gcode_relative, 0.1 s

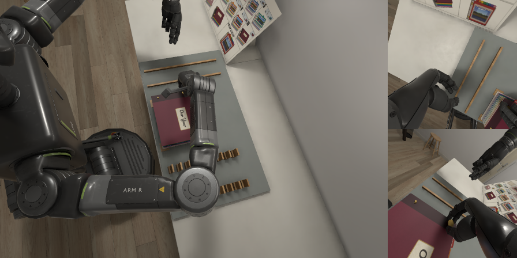R 487 3 881, -1 -1 -100, 18 98 -1, 10, tips 14 33 124, 24 58 125, 6 59 125, -10 41 58, -21 40 53. L 519 200 948, -44 -59 -67, -42 -53 74, 15, tips 15 -32 125, 24 -62 126, 6 -62 126, -10 -41 66, -21 -40 59. Base. Camera 292 -347 1592, 22 25 -94, 90 -42 9

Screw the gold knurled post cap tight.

T1 G91 G1 X0.0 Y0.0 Z0.0 A0.0 B-0.2 C-6.6 S0.0
T1 M100 (little) -0.4 1.0 -1.4
T2 G91 G1 X0.0 Y0.0 Z0.0 A0.0 B0.0 C0.0 S14.5
